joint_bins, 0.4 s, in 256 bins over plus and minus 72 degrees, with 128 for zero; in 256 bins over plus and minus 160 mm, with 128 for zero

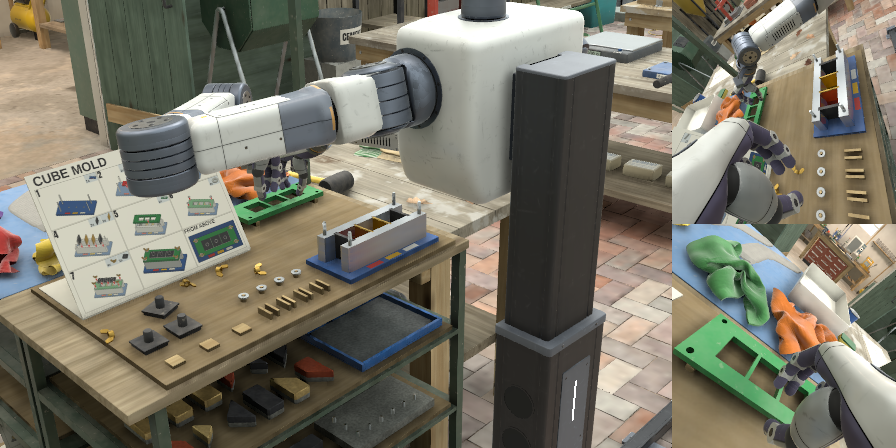R joints 41 11 -39 65 11 -55 30, 715 -105 83, 12 1 -99, 99 7 12, 34, tips 15 23 124, 24 71 125, 6 72 125, -10 40 66, -21 39 60. L joints 76 81 -84 136 85 -49 -4, 385 211 264, 0 0 -100, -53 85 0, 24, tips 15 -27 125, 23 -66 126, 7 -67 125, -10 -40 66, -21 -39 60. Torso joints 818. Base. Camera -837 1092 861, 69 -59 -41, -67 -75 -4

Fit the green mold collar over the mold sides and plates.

131 123 128 118 123 131 132 89 128 128 128 128 128 128 128 128 128 128 128 128 128 128 128 128 128 128 128 128 128 128 66 128 128 128 128 128 128 128 128 128 128 128 128 128 128 128 128 128 128 128
